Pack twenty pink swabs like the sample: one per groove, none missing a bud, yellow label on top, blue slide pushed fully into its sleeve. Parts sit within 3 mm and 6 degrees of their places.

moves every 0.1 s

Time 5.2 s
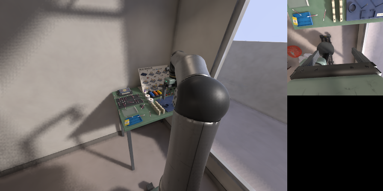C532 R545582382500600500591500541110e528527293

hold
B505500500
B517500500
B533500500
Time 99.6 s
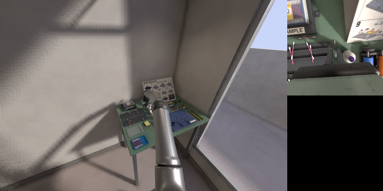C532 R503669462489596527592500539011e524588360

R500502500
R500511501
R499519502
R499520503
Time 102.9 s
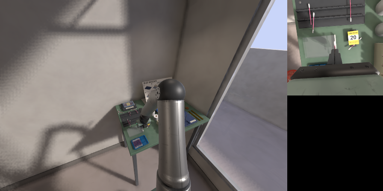C532 R496668390487595527591500543001e523541324

R495501452
R495503457499499500500
R496504465
R498503475
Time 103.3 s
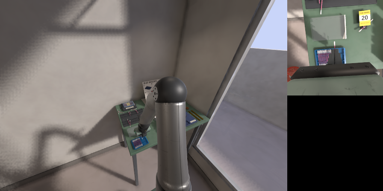C532 R494669372487596527590500543001e520535316

R499502487
hold
hold
hold
R502504493
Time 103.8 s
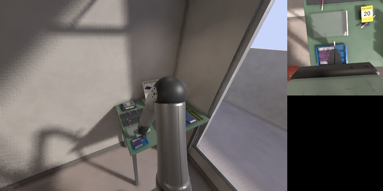C532 R494670370487596526590500543001e519535314

R504509487
R504511489
R502512494
R501509498
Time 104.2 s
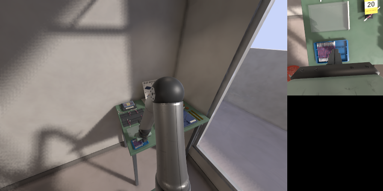C532 R495674366487596526590500543001e517536316

R500504499500500500510
R500501500500500500508
hold
hold
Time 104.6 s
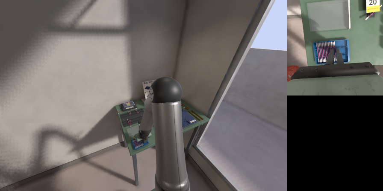C532 R495675366487596526590500543007e517536317

hold
hold
R499491501
R497483504500501500511
R491482516499503500500
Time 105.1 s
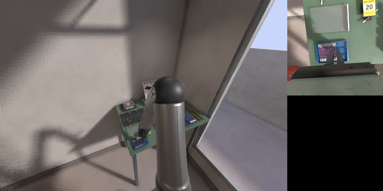C532 R494671368488596526591500542019e518534314

R483486530497506500500
R478490539496507500500
R476493541496507500500
R476495543496507500500
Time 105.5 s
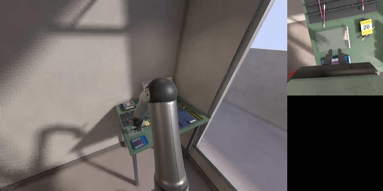C532 R484666384490597522594502533018e514538319

R476495543496507500500
R476495543497508500500
R476496543497508501500
R477498541497507501500
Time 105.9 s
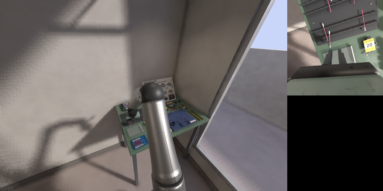C532 R474664403492598517598505521018e507546329

R479500538497506501500e490524525
R483502530498505500500e493521520
R489503521499503500500e494517514
R494502511
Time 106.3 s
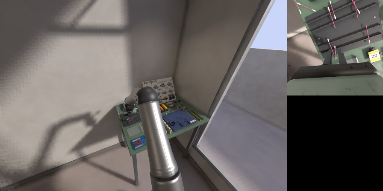C532 R467665415493599514599505515018e503556338

hold
R500499500
hold
hold
hold
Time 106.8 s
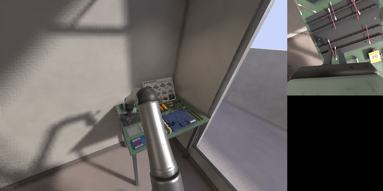C532 R467665415492599515599505515018e503556339

R499510501500501500497
R499520501
R499521502
R500515502
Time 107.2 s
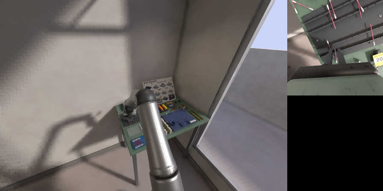C532 R467672416493599514599505514015e502560341

R500508501
R500503500
hold
R500500500500500500485
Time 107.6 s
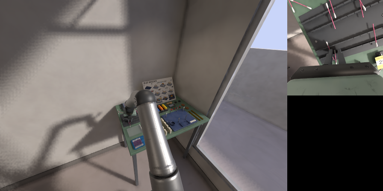C532 R467674416493599515599505514015e501561342

hold
hold
hold
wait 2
R501491498500499500500
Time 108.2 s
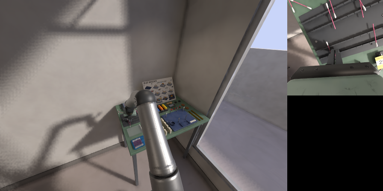C532 R467673416493599514599505514003e502561342

R504484493499498500500
R511484482497496499500
R518489471494493498500
R524495464493492497500
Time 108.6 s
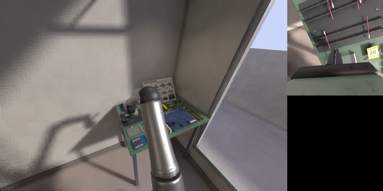C532 R473667407494599508597504522003e506554338

R526500460492491496500
R526502459492490496500
R527502459493490496500
R526503461493491495500
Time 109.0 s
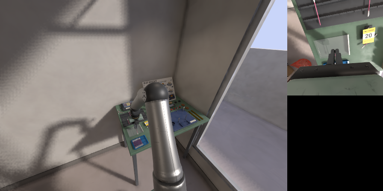C532 R484668389499600498593502535003e511547331

R522504464493492495500
R518504472495494497500
R513502480497496498500
R507501489
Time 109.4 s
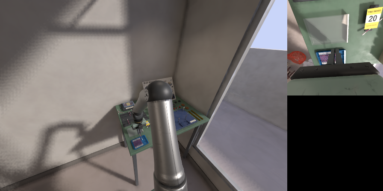C532 R491669377504600491590500543003e513544328

R502501497
hold
hold
R502503493500499500500
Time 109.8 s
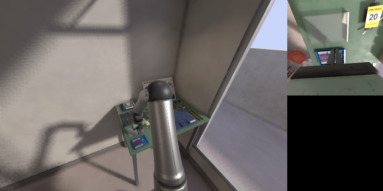C532 R492670377504600491590500543003e514544327

R504507486
R504510488
R502511494
R501509498
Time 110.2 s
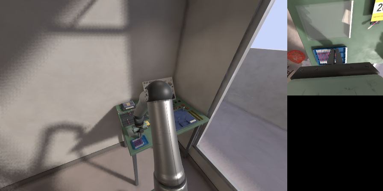C532 R493674373504599491590500544003e513544327

R500505500500500500510
R500502500500500500506
R500500500
hold
hold
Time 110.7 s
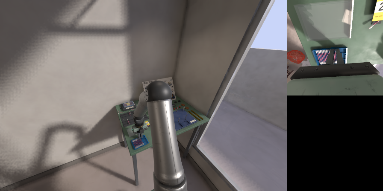C532 R493675373504599491590500544008e513544328

hold
R499491503
R497483507500500500510
R492483519501501501500
